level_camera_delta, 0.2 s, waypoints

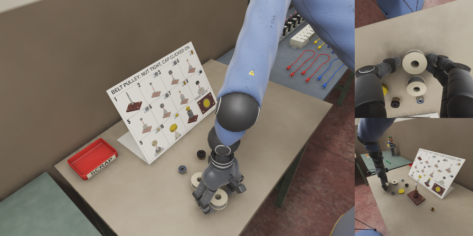R 78 720 418, -1 100 0, -86 -1 -51, 65, tips 0 -44 176, 15 43 178, -15 43 178. Base. Camera 743, -5 67 74, 100 7 0

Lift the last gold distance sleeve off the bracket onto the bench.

R500460500501500500482t500512500i500488500m500488500 B500500500
